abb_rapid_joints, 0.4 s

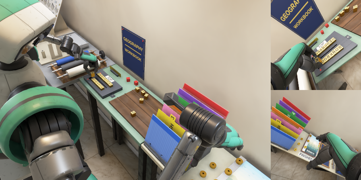R joints -8 64 53 120 75 -97 8, 380 -459 1093, 0 0 -100, 100 0 0, 96, tips 15 -12 123, 21 106 124, 4 106 125, -13 107 122, -28 104 102. L joints 43 100 -61 130 54 -37 45, 405 341 876, -1 0 -100, -99 11 1, 7, tips 15 -31 124, 15 -61 125, 6 -45 63, -10 -43 56, -22 -42 51. Torso joints 256. Base. Camera 24 -621 1585, 44 63 -64, 82 -58 0
T_ROB_R: MoveAbsJ [-7.5,63.6,52.6,120.0,75.2,-96.9,8.3], vmax, fine, tool0;
T_ROB_R: g_MoveTo 96.0;
T_ROB_R: Set_thumb [14.9,-12.0,123.1];
T_ROB_R: Set_index [21.1,105.6,124.2];
T_ROB_R: Set_middle [3.9,106.3,125.3];
T_ROB_R: Set_ring [-12.5,106.7,121.6];
T_ROB_R: Set_little [-28.2,104.4,102.2];
T_ROB_L: MoveAbsJ [43.5,99.5,-60.7,129.8,53.5,-37.4,45.2], vmax, fine, tool0;
T_ROB_L: g_MoveTo 6.6;
T_ROB_L: Set_thumb [15.2,-31.4,123.8];
T_ROB_L: Set_index [15.4,-61.2,125.0];
T_ROB_L: Set_middle [6.5,-44.9,62.9];
T_ROB_L: Set_ring [-9.8,-42.6,55.9];
T_ROB_L: Set_little [-21.9,-41.9,50.6];
Set_torso [256.3];
Set_base [0.0,0.0,0.0];

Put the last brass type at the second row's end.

T_ROB_R: MoveAbsJ [-7.5,63.6,52.7,120.0,75.2,-97.0,8.2], vmax, fine, tool0;
T_ROB_L: MoveAbsJ [42.4,98.6,-64.2,129.0,42.5,-38.8,59.6], vmax, fine, tool0;
T_ROB_L: g_MoveTo 0.0;
T_ROB_L: Set_thumb [16.2,-44.6,119.7];
T_ROB_L: Set_index [17.4,-48.5,120.7];
T_ROB_L: Set_middle [6.5,-45.1,63.1];
T_ROB_L: Set_ring [-9.9,-42.7,55.8];
T_ROB_L: Set_little [-21.4,-41.5,50.9];
